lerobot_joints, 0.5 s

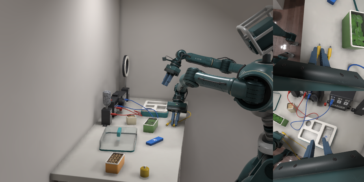R joints 86 43 -72 70 -86 75 -24, 632 -235 175, 33 39 -86, 76 -65 0, 26. L joints 95 -13 -124 59 -77 96 160, 472 26 16, -6 57 -82, 100 8 -2, 11. Torso joints 405. Base. Camera -105 1788 666, 41 -88 -25, -90 -42 2
{"right_j1.pos": 85.8, "right_j2.pos": 42.6, "right_j3.pos": -71.9, "right_j4.pos": 69.6, "right_j5.pos": -85.9, "right_j6.pos": 74.9, "right_j7.pos": -23.7, "right_grip.pos": 24, "left_j1.pos": 95.0, "left_j2.pos": -12.8, "left_j3.pos": -124.4, "left_j4.pos": 58.6, "left_j5.pos": -76.7, "left_j6.pos": 96.1, "left_j7.pos": 160.2, "left_grip.pos": 10, "t1.pos": 404.6, "forward.pos": 0.0, "left.pos": 0.0, "turn_left.pos": 0.0}

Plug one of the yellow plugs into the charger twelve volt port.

{"right_j1.pos": 85.8, "right_j2.pos": 42.4, "right_j3.pos": -71.9, "right_j4.pos": 69.7, "right_j5.pos": -85.7, "right_j6.pos": 75.0, "right_j7.pos": -24.1, "right_grip.pos": 26, "left_j1.pos": 102.1, "left_j2.pos": -6.7, "left_j3.pos": -121.9, "left_j4.pos": 67.9, "left_j5.pos": -74.7, "left_j6.pos": 98.2, "left_j7.pos": 161.1, "left_grip.pos": 0, "t1.pos": 404.5, "forward.pos": 0.0, "left.pos": 0.0, "turn_left.pos": 0.0}
